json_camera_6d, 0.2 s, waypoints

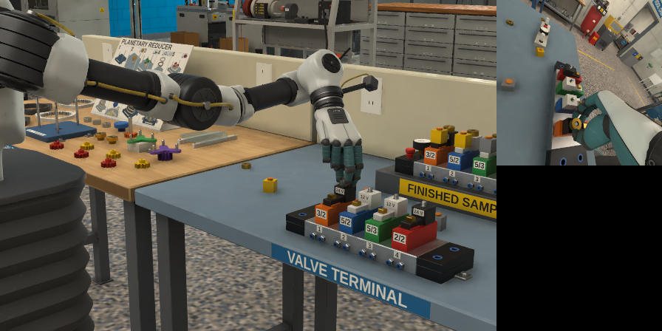R 189 24 1417, 1 97 26, 25 25 -94, 16, tips 11 31 124, 25 62 125, 6 62 125, -10 43 56, -22 42 51. Base. Camera 513, -1 -96 -26
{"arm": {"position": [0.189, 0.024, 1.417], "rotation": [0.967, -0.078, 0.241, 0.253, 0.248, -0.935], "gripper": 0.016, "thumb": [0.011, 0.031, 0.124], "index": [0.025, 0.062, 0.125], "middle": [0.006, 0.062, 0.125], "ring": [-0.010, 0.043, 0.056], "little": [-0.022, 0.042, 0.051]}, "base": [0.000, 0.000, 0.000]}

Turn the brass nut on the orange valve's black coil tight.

{"arm": {"position": [0.191, 0.024, 1.418], "rotation": [0.968, -0.079, 0.239, 0.252, 0.256, -0.933], "gripper": 0.001, "thumb": [0.022, 0.043, 0.120], "index": [0.022, 0.054, 0.123], "middle": [0.006, 0.057, 0.123], "ring": [-0.010, 0.043, 0.056], "little": [-0.022, 0.041, 0.051]}, "base": [0.000, 0.000, 0.000]}
